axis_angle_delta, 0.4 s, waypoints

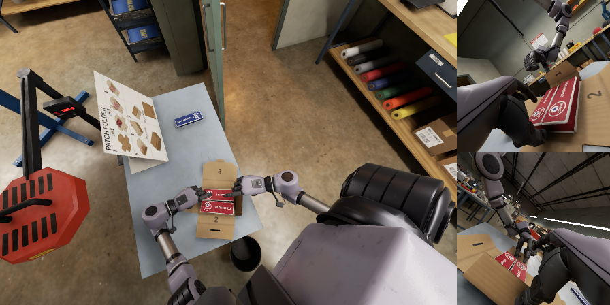R 247 -135 92, 41 45 -79, 53 59 61, 62, tips 15 -7 123, 25 98 126, 5 43 74, -11 40 66, -27 37 59. L 345 -31 36, -17 -56 -81, 23 78 -59, 35, tips 15 -13 124, 24 -82 126, 5 -44 75, -11 -40 66, -27 -37 59. Base. Camera 198 -41 839, 25 -26 -93, -72 -69 0

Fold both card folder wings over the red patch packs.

right position: 4.5 3.8 0.3; rotation: 0.76 -0.65 -0.02 4.4; gripper: 6.0; thumb: 0.1 0.3 0.1; index: 0.0 -0.1 0.0; middle: 0.0 0.0 0.0; ring: 0.0 0.0 0.0; little: 0.0 0.0 0.0
left position: 0.0 0.0 -0.1; rotation: -0.93 0.35 0.11 0.1; gripper: 4.1; thumb: -0.1 0.6 0.0; index: 0.0 0.0 0.0; middle: 0.0 0.0 0.0; ring: 0.0 0.0 0.0; little: 0.0 0.0 0.0
base: 0.0 0.0 0.0
